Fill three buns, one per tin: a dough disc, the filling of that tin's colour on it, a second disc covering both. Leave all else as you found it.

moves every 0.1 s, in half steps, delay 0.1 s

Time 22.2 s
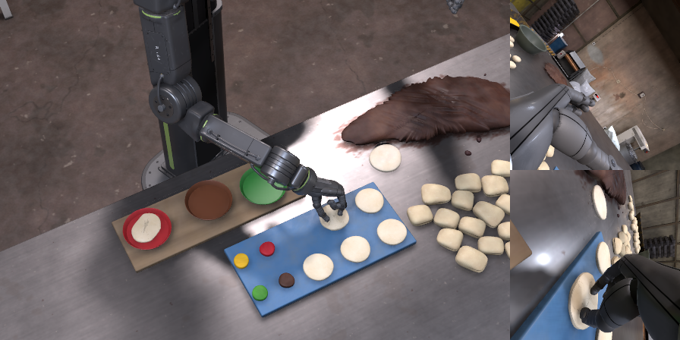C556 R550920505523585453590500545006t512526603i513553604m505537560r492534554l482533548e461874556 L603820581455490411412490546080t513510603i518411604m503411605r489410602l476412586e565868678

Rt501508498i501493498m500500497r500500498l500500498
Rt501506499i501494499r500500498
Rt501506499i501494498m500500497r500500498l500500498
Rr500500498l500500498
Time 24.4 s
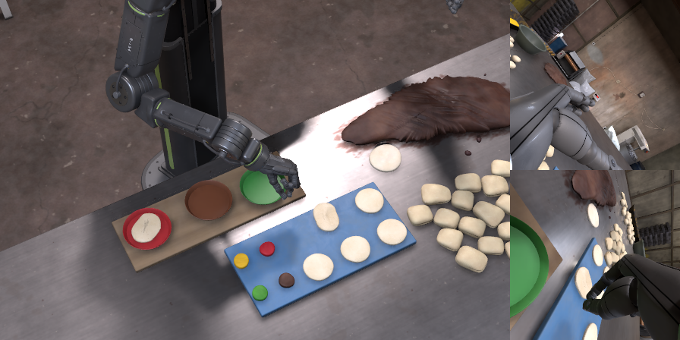C556 R523905510517587454594500535000t513534605i514545606m506537562r492533556l482533549e436874564 L603820580455490411412490546080t513510603i518411604m503411605r489410602l476412586e566868678

Rt500507498i501493498m500500498r500500498l500500498
Ri501494498m500500497r500500497
hold
Rt501505498m500500498r500500498l500500499
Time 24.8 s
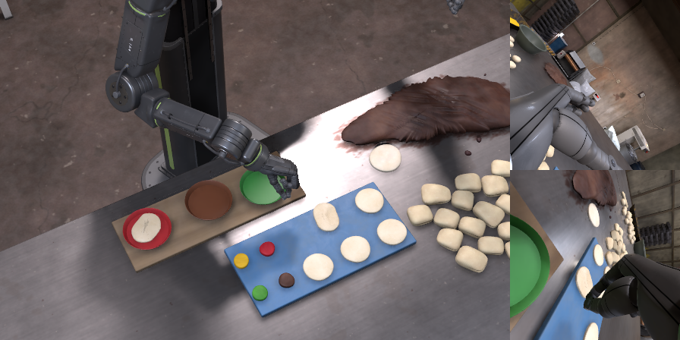C556 R523905510517587454594500535000t512535605i514544606m506537560r492533553l482533548e436874564 L603820580455490411412490546080t513510603i518411604m503411605r489410602l476412586e566868678

R508500501t500501499i500498499
R518504497500502500500t500494500i499506500m500500502r500500501l500500501
R536508495498506500500t500488500i499512500m500500503r500500503
R553512494498510498500
R575518492498512498500l500500501
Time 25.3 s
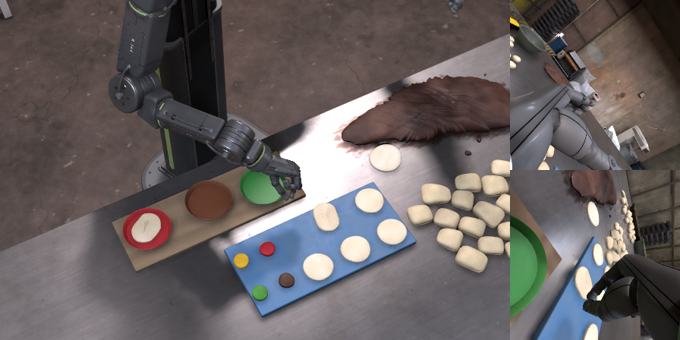C556 R526906509516587453594500533003t512528604i513551605m506537561r492533554l482533548e440875564 L603820580455490411412490546080t513510603i518411604m503411605r489410602l476412586e566868678

R589522489498514500500l500500501
R589526489498514500500l500500501
R579526490496512500500
R553528494t500499500e547500493
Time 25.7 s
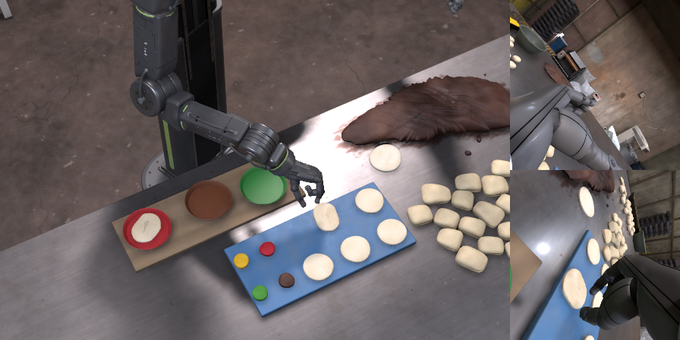C556 R540910507513586451597500526010t512523604i513556606m506537562r492533555l482533549e454877563 L603821580455490411412490546080t513510603i518411604m503411605r489410602l476412586e566868678

R530526498498504498500e521498488
R510520501e503496488
R502510500
hold
